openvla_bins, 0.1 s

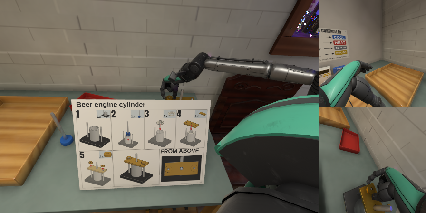R 43 -44 684, -5 76 65, -64 -52 56, 6, tips -3 32 124, 32 62 125, 6 45 75, -10 41 67, -21 40 60. L -500 186 274, -13 2 99, 84 53 10, 96, tips 15 12 123, 21 -106 124, 4 -106 125, -13 -107 122, -28 -104 102. Base. Head -41 37. Camera 555, 6 -75 -66

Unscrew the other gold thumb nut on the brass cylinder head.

128 128 128 128 128 128 47 133 127 128 122 129 128 128 128 128 128 128 128 128 128 128 128 128 128 128 128 128 255 128 128 128 128 128 128 128 128 128 128 128 128 128 128 128 128 128 128 128 128
